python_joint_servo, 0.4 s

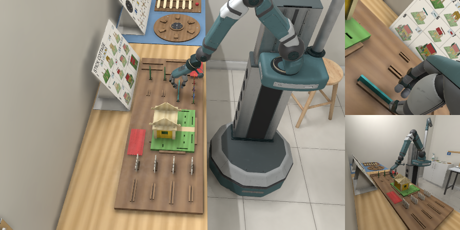R joints 90 35 122 -14 0, 76 -511 67, 0 0 -100, 1 -100 0, 16, tips 15 31 124, 21 62 125, 4 62 125. Torso joints 629. Base. Camera 1287 -469 1258, -65 -4 -76, -7 100 1
arm.servo_j([1.568, 0.616, 2.128, -0.245, -0.006])
arm.gripper.move(0.016)
arm.move_thumb(0.015, 0.031, 0.124)
arm.move_index(0.021, 0.062, 0.125)
arm.move_middle(0.004, 0.062, 0.125)
torso.move(0.629)
base.move(0.000, 0.000, 0.000)

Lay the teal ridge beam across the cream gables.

arm.servo_j([1.569, 0.686, 2.113, -0.300, -0.007])
arm.move_middle(0.004, 0.063, 0.125)
